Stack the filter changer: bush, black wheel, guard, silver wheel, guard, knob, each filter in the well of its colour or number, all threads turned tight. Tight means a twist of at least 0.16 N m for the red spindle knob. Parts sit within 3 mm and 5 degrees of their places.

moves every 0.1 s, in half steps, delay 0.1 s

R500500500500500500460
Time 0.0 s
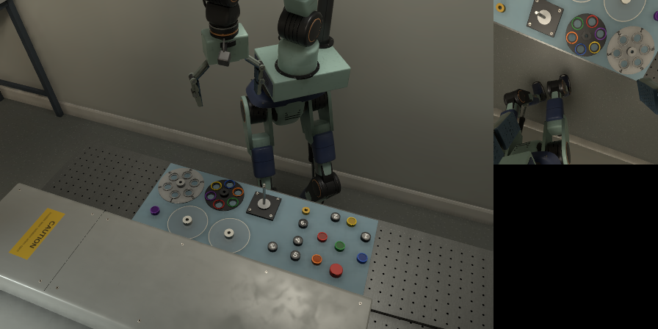C547 R484660461500600500404500471138e528571536

R512504492500500500460
R531510479500500500460
R550522466500502500500
R564536457
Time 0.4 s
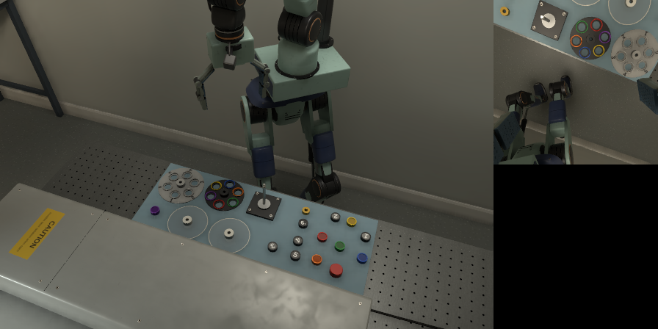C547 R491662457500600500404500472136e528572534

R572548450500502500460
R574552449499500498460
R574554451499500498460
R570556453497502499460
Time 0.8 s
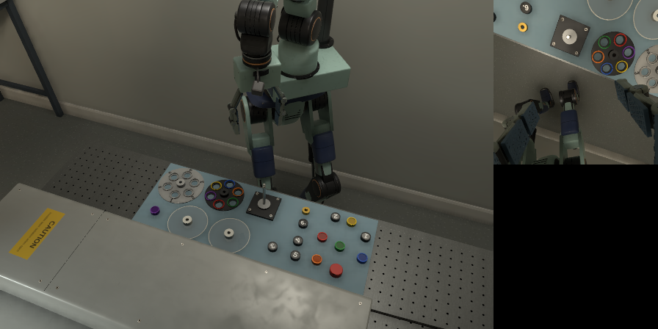C547 R506673447500600500404501473083e527573527

R567560454498502501460
R565562455500500500465
R565566455499500498500
R560570458497502499500
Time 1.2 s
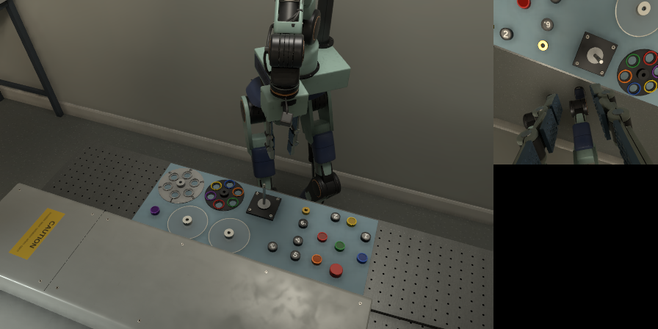C547 R520687437500600501404500473034e526577515

R557576462
R553580465
R544584468498502501500
R536588475
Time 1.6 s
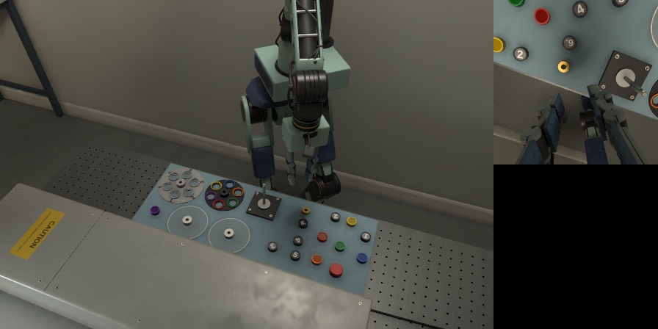C547 R531702430500600500403500474034e527582505

R524584483
R514572491499500498500
R505544496
R502518499
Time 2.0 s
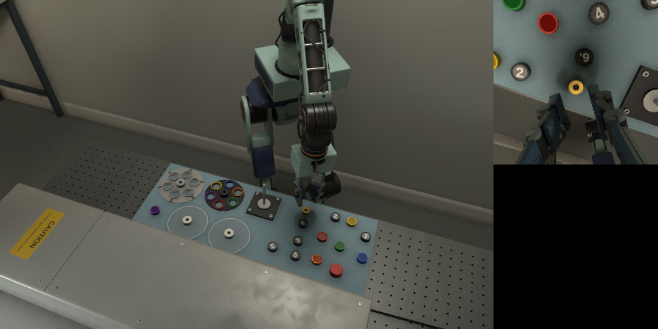C547 R535719426500600500403500475034e528591492

hold
hold
R498502501
R497522499
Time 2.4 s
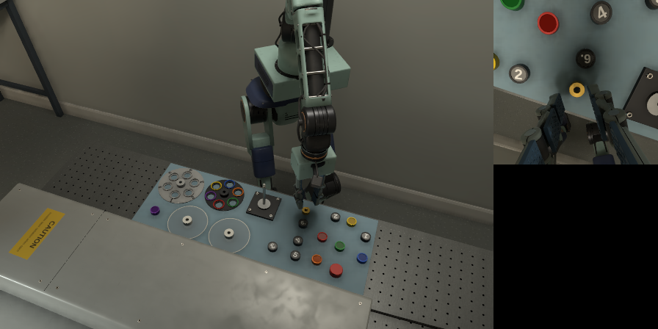C547 R535720427501600500403500475034e528591492

R497542499
R499540496
R500526500
R500510500
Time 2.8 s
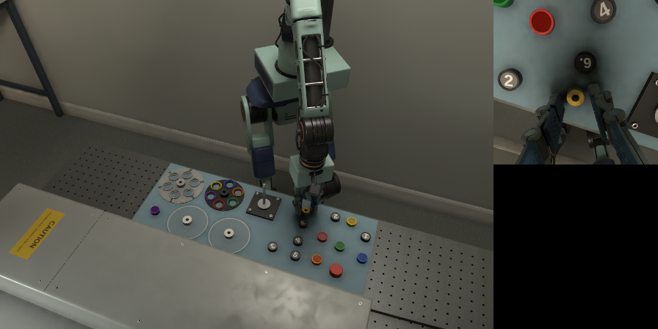C547 R535727426500600500403500475034e528595488

hold
hold
R500500500500500500476
hold
hold
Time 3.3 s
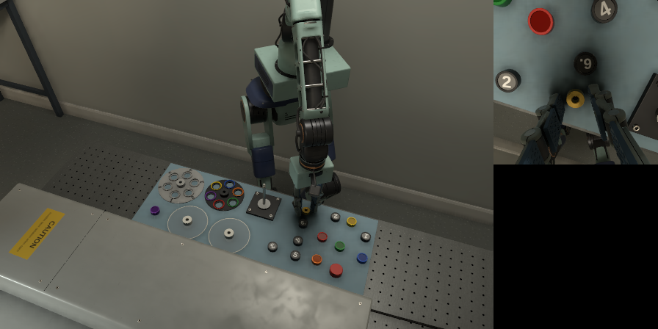C547 R535728426500600500403500475028e528595488

hold
hold
hold
hold
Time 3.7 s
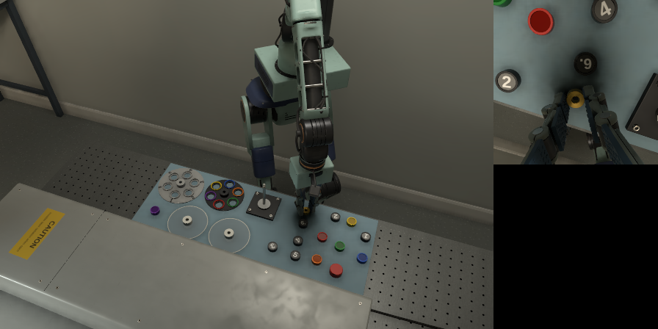C547 R535728426500600500403500475021e528595488

hold
R496474501500502500500
R491448503500504500500
R475426507500504500500
R456418509500504500500e479464550
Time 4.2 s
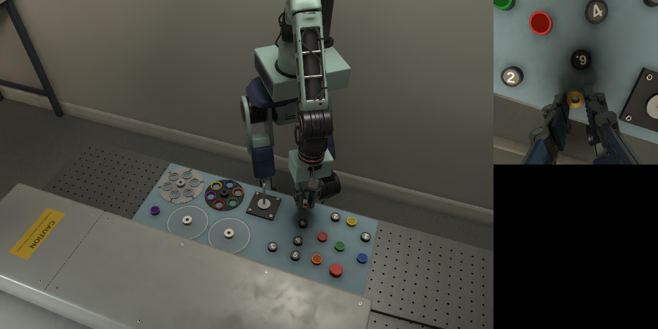C547 R534721427500600500403500477021e528592491

R438418511500506500500
R426428513500506500500
R420438515502506499500
R417452516502506499500
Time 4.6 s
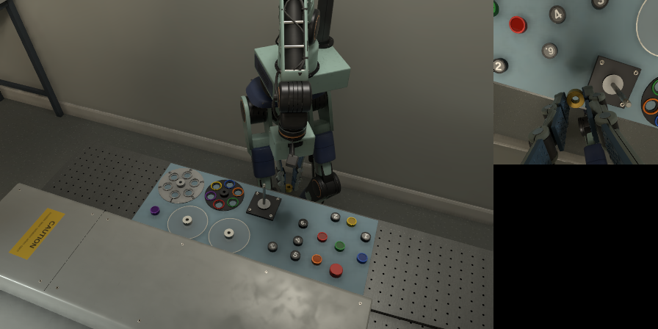C547 R518702430501600499402501481021e522584504

R431482513
R450508509501504502500
R473516503
hold
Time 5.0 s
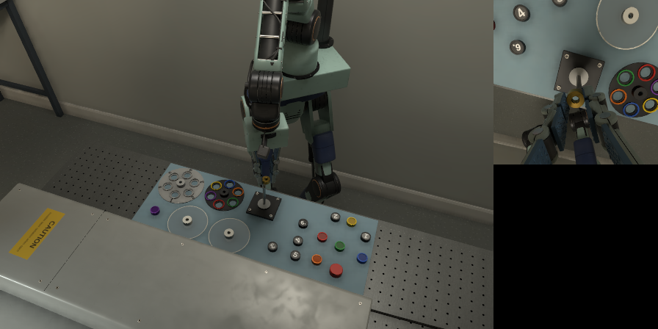C547 R506701432501600500401501484021e518584505

R498500501
hold
hold
R500508500
R500518500
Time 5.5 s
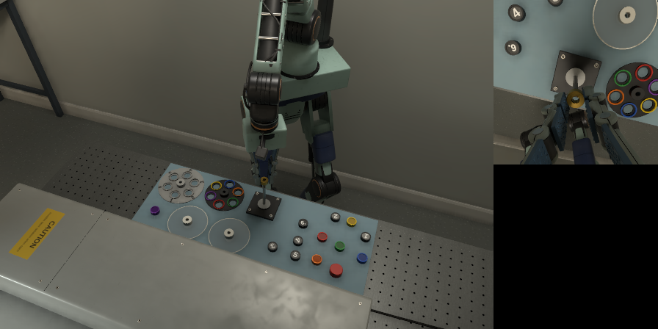C547 R506701432500600500401500484021e518584505

R500522500500510500500
R500520500500520500500
R501518502500524500500
R500518500500524500500
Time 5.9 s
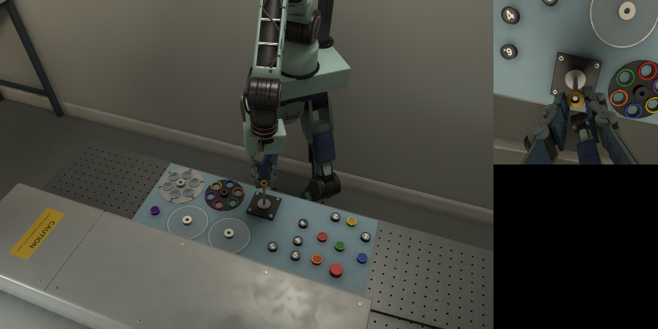C547 R506706432500600500400500494021e519585503

R500524500500528500500
R500532500500530500500
R500544500500520500500
R500552500
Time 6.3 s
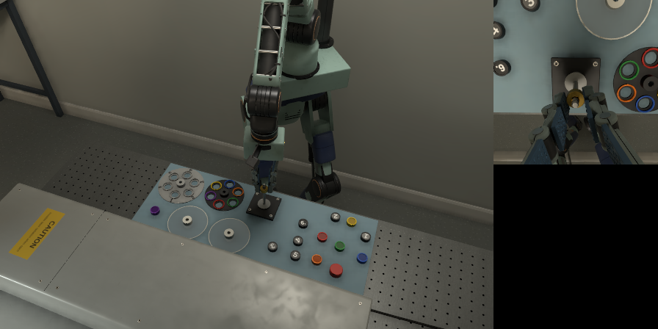C547 R506711432500600499401500512021e519587500

R500552500
R500546500
R500534500
R500520500498500501513
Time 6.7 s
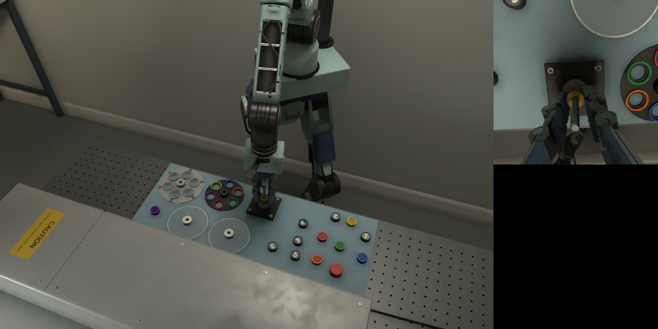C547 R506722432500600500401500515021e518592494

R500510500
R500502500500500500500
hold
hold
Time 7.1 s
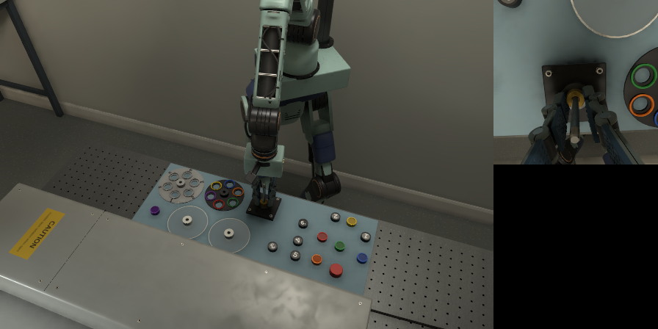C547 R506724432500600499401500515021e518592494

hold
hold
hold
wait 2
R498482511
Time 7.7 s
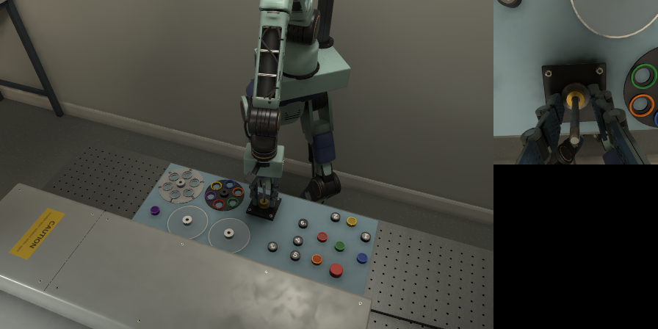C547 R506724432500600499401500515034e518592494

R493466528500498500500
R481468555
R466480575500498500500
R444490570500496500500
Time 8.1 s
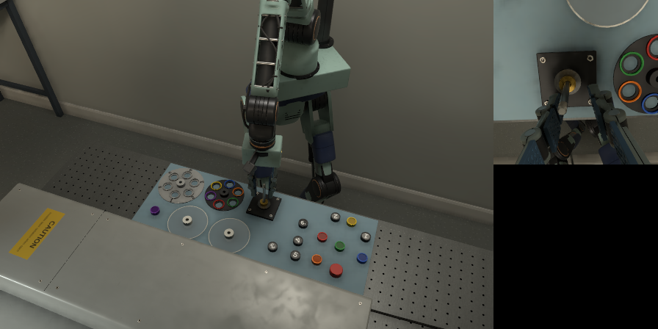C547 R504719438500600499401500514034e518588500

R426498549
R414506515502496499500
R412512484
R428516468
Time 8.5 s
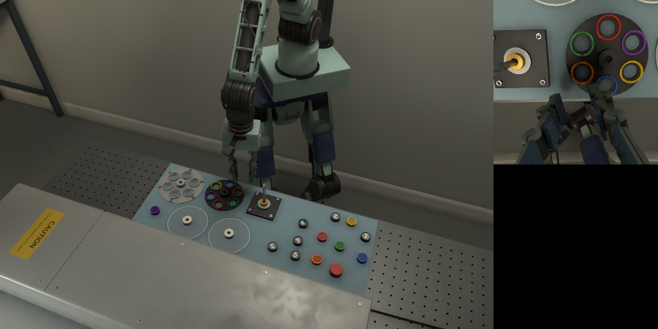C547 R487719448501600499401501511034e509587505

R449514469500498500500
R472508480
hold
hold
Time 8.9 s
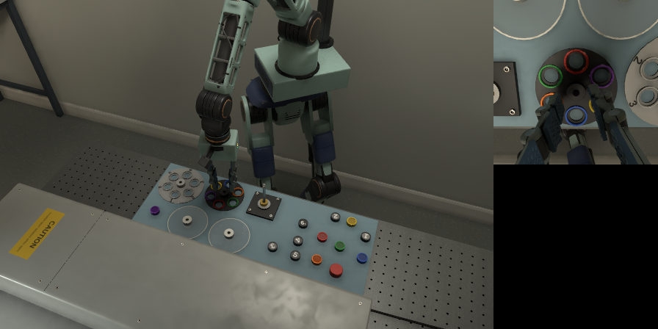C547 R477721443501600499401501510034e505591501

hold
R500512500501500502500
R500524500e491510492
R500526500
